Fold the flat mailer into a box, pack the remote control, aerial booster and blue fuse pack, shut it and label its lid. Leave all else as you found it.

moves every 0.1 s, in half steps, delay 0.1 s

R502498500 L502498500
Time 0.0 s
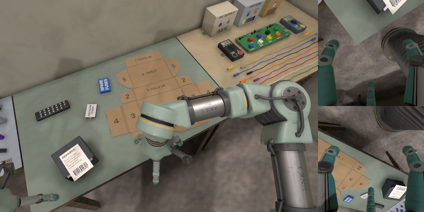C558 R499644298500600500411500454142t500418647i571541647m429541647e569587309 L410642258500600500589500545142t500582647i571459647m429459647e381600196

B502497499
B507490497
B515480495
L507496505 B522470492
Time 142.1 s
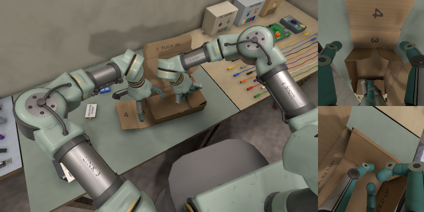C558 R535674380546587519541499409009t500500646i516510608m484510608e570590360 L486664359513599505422507562136t500575647i566462647m433462647e439586300

L490556512500508500500t500500499i499500500m501501500
L492560510t500496501i492504502m507504502
L497562505500504502500t500487502i482511502m518510502
Rt500499501 L500560502t500499500i499501500m501500500
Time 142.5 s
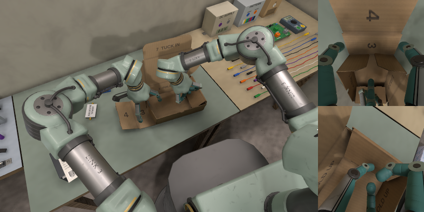C558 R535674380546587519541499409009t500500646i516510608m484510608e570590360 L484672361513599504424507565126t500572648i560465648m439465649e439590302

L502554500t500505498i508496497m493496497
L502548500
Rt500498501 L502542498500500500500
L503538497i503498499
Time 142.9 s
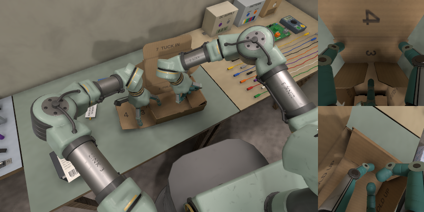C558 R535674380546587519541499409009t500500647i516510608m484510608e570590360 L484682361513599504425507565132t500574647i564464647m436463647e440597304

L503534497
L503534497
L501536496i500499501
hold
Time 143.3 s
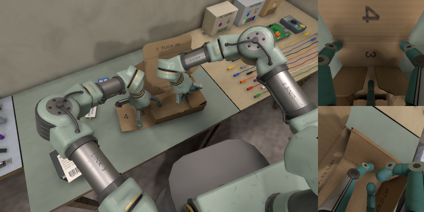C558 R536674380546587520541499409010t500499647i516510608m484510608e570590360 L484684361511599504424506565134t500575646i565463645m435462646e441598306

Lt500499501
Li499499502
Rt500500499 Lt500499501
hold
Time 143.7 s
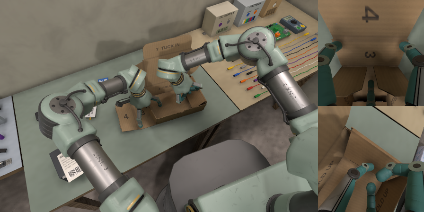C558 R536674380546587519541499409010t500499647i516510608m484510608e570590360 L484684362509600504424505565134t500574646i566463646m435462646e442597307

R500500500500504500500 Li498499502
R500504500505514503500
R502508498511524504500t500500501
R502512498516534507500t500501501 Li498500501
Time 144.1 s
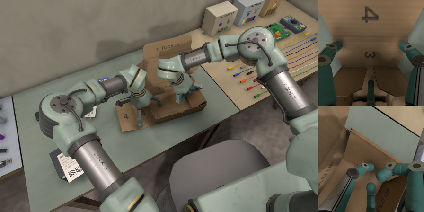C558 R536674380546587519536501407009t500500646i516510608m484510608e570591360 L484684362509600503424505565134t500574647i566462647m435462646e442597307

R502514498520540506500
R502514498520544508500 Lt500500501i497500501
R504516499520546508500
R504516499520546508500
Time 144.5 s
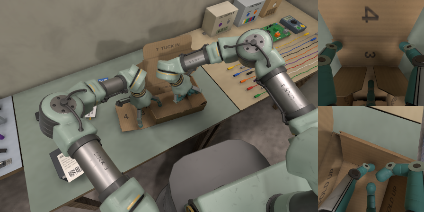C558 R536676379547587518518511402010t500501646i516510608m484510608e570593360 L484684362509600503424505565134t500574647i565462646m435462646e442597307

R506518501522546507500t500498501
R506522501522544507500
R509524502522544507500t500497502
R511524504520540508500t500496502 Lt500501500
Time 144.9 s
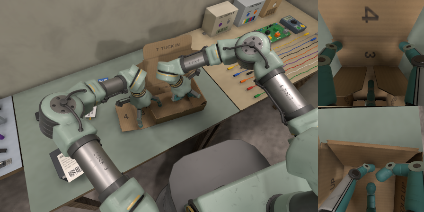C558 R536679379547587517493522403011t500503645i516510608m484510608e570595361 L484684362509600503424504565134t500574647i565462646m435462646e442597307

R513524503518534506500t500494503 Li496501502
R515524505513526505500
R520522506509516502500t500491505
R525518509
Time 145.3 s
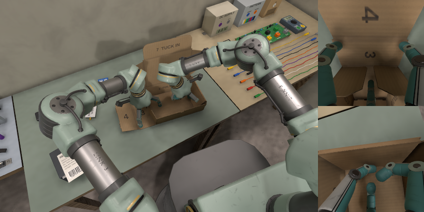C558 R537681379547587516474531409013t500506643i516510608m484510608e572598362 L484684362509600503424505565134t500574647i565462646m435462646e442597307

R531514510502504500500t500489506
R533512511t500488507
R537510510t500487508
R537508510t500485509
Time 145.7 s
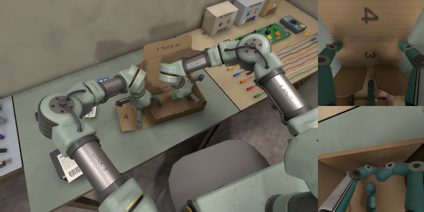C558 R538682380546587517473532409015t500509641i516510608m484510608e573598363 L484684362509600503424505565133t500574647i565461646m435462646e442597307

R537506508t500485509
R537504508t500479511 Lt500503499i496503501
R535502511t500477513 Li496504502
R531500512t500475513
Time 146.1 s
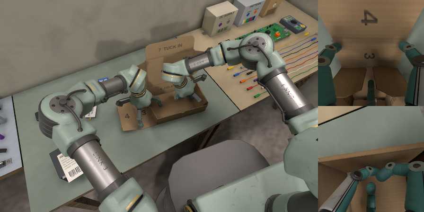C558 R541682381546587516472531409018t500513638i516510608m484510608e576598364 L485684362510599504425505566134t500574646i564459646m435462646e442597307

R531500512t500473514 Lt500503500i497507502
R534500513t500471515
Rt500470515 Li497508503
R529502512t500469516 Li498509503
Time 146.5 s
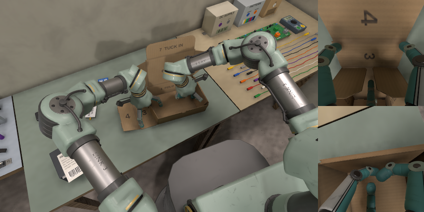C558 R542681381546587516472531409017t500512638i516510608m484510608e577597364 L485684362510599504425505566134t500574647i564459646m435462646e442597307

Rt500470516
Rt500468516 Li498510503
Rt500467516 Li498511503
Rt500465517
Rt500464517 Li499512503
R520502508t500463517 Li499513503
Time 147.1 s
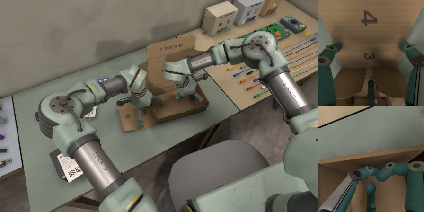C558 R542681381546587516472531409017t500511639i516510608m484510608e577597364 L485684362511599504425506566134t500574647i563459647m435462646e442598307

R515502501502502498500t500463517 Lt500503500i499513502
R507500496t500462517 Li499514502
R503500495t500461516 Lt500503500i500514502
R502498498499496496500t500460515 Li500515502
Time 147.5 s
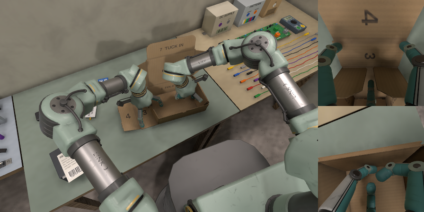C558 R541681379546587516471531409012t500504644i516510608m484510608e576597364 L486684362511599503425506566134t500575647i564460647m435462646e442598307

R503496503495490495500t500460513 L490534492
R504492507490482494500 L490522492i500515502
R505490511488476492500t500464510 L490506492t500498500i498511501m503502500
R505486511484470491500t500469508 L490484494t500488500i492510500m511506500
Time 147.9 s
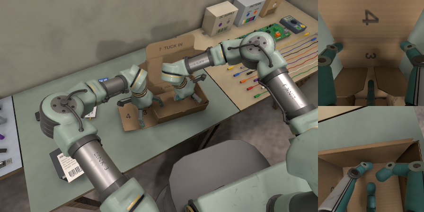C558 R539680378546587515477528407013t500493650i516510608m484510608e575597363 L486684362511599503425506566134t500576647i563462647m435463646e442598307

R504482509482464492500t500476505 L495456495t500487500i493507499m511506500
R505478505479458498500t500483502 L505418495503502495500t500489500i493507499m511506500e494452481
R502474500477456509500t500498500e533486509 L516384498505504495500t500494500i491505500m511506500
R505474497478458519500t500505499e559492518 L523378501505502487500t500495500i496502500m505503500
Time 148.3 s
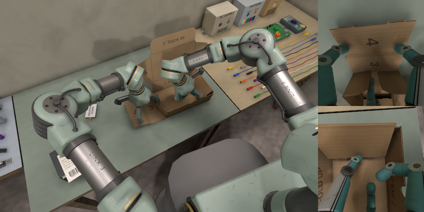C558 R539677380545588515499518402031t500467657i516510608m484510608e576593363 L485675361513599504425507566104t500563647i551471647m449470646e440592304

R510478500477462528500t500509499e581498523 L523396503507500474500t500494500i495502500m505503500
R513482503476464532500t500511498 L520428506505498460500t500492500i497502500m503502500
R513484503477466534500t500512497 L516456507508496451500t500498500i493504500m507505500
R513484503477466536500t500512497 L514476507509496447500t500485499i477514496m524514496
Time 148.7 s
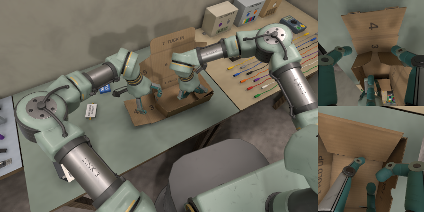C558 R540674380528595511517506402023t500479655i516510608m484510608e589592366 L489661362529595507427518566091t500556647i546474647m455474646e436590299

R513484503477466536500t500511497 L512484508509494447500t500498500i499500500m500500501
R513484501478472540500t500510496 L511486506509494447500i502499500m498499500
R513488501481480543500t500509496 L513486505509494447500t500504500i512493501m488493501
R513490501482488547500 L514488507509494447500
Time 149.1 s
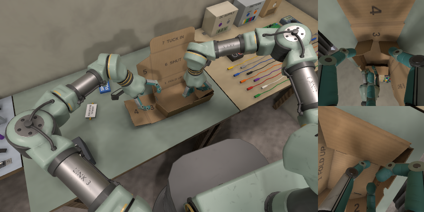C558 R541672380507600502532500405014t500492650i516510608m484510608e605595368 L491658364555583512432535565083t500553647i542476646m458476646e429600293

R511494502483494551500t500505497 L514488507509494447500
R509494502483498551500t500506497 L514488507509494447500
R508494500483500553500t500506497 L513488505511494446500
R506494501485502552500t500505498 L513488505511494446500
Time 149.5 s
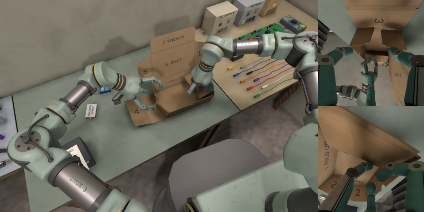C558 R541672381483598494535500406011t500498647i516510608m484510608e617601368 L494657365573566517441548565088t500552646i545474646m455474646e426609289

R506492501485502551500t500504498 L513490505509494447500
R506492501486500546500t500502499 L514490507509494447500
R506490501486500540500t500500501 L513490505508494451500
R504494501492500528500t500498501 L511492504507496459500
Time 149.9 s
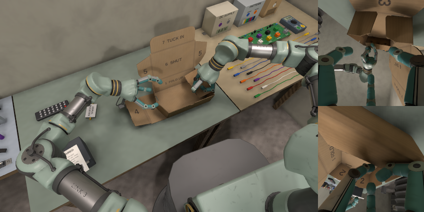C558 R541671381458590486534502406010t500502645i516510608m484510608e632610366 L496654366588542522455560566089t500552646i545474646m455474646e425622286

R504498499 L509494502506496470500
Ri501499501 L507496503504498481500
R502506498499500504500 L504496501
R502506498
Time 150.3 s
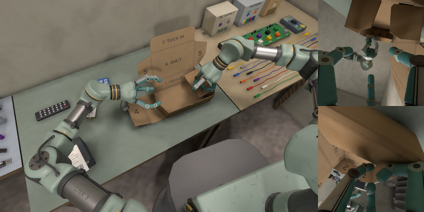C558 R541669381451585484534502406009t500500646i516510608m484510608e636614364 L497653367593526525464565567089t500552646i545474646m455474646e425631284

hold
hold
L506500499505498503500
L510502500509496504500
L518504500518494508500
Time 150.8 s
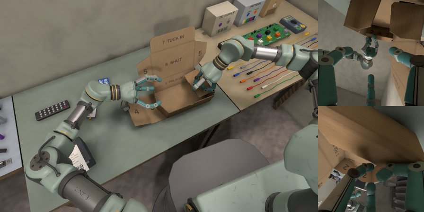C558 R541669381450585484534502406009t500500646i516510608m484510608e636614364 L498653367593526526463564568089t500552646i545474646m455474646e425631284

L525504501527492510500
Ri501498501 L531506501536490515500
L535508502540488516500
L533506503540488516500
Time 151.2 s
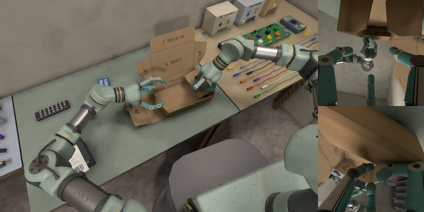C558 R541669381450585484534502406009t500500646i516510609m484510608e636614364 L502655368590527535456549575089t500552646i545474646m455474646e424633281

L529506502536490515500
Ri502499500 L523508501529492512500
L518510500523494509500
L512514499
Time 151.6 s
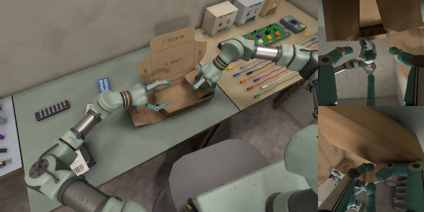C558 R542669381450585484533502406009t500500646i516509608m484510608e637614364 L505656369586526544450532580089t500552646i545474646m455474646e424636280

L508516500
L503516503
L503516505
L502512510
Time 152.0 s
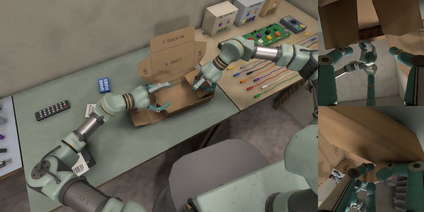C558 R541669381450585484533502406009t500500646i517509608m484510608e636614364 L506659369586526545449529581088t500552646i544473646m455474646e425637280

L501512514
L502512520
Ri501499500 L503514522
L505516523i506503500
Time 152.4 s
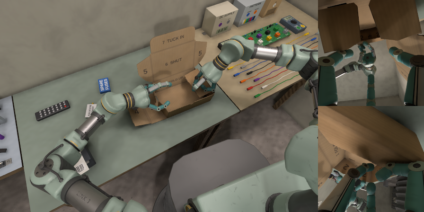C558 R541669381450585484533502406009t500500646i517509608m484510608e636614364 L506660372586526545449530580086t500552646i540471646m455474646e426638282

L507518521i508503500
L505514515
Li511502500
L503508503i512502500
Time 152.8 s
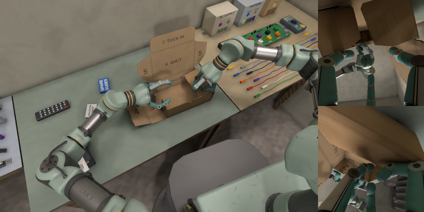C558 R541669381450585484533502406009t500500646i517509608m484510608e636614364 L507661374586526545449531580085t500552646i538471646m455474646e428639284

Li515505500
Li516506500
Li517506500
R500508498 Li517507499
R497508497 L500510500i516505499
R495510495 Li516506499
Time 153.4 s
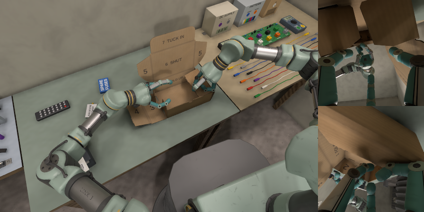C558 R541669381450585484534502406009t500500646i517509608m484510608e636614364 L507661375586526545449531580087t500552646i541470647m455474646e428639285

R492510493i501500500 Li517506498
R492512493 L500512500502500500500i517507498
R493512495 L500512502495500497500i518507498
L498514502489500494500i518508498
